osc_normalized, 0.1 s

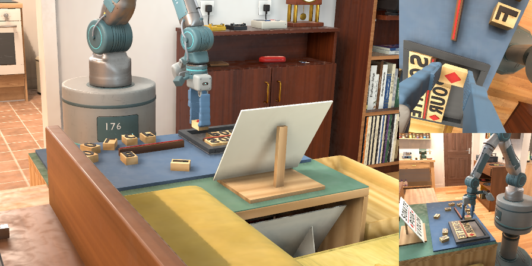R 443 188 74, 0 0 -100, -99 -12 0, 49. Base. Camera 2029 -358 515, -91 32 -28, 33 94 2

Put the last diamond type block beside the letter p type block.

[-0.001, -0.004, -0.033, -0.001, 0.002, 0.014, 0.14, 0.000, 0.000, 0.000]
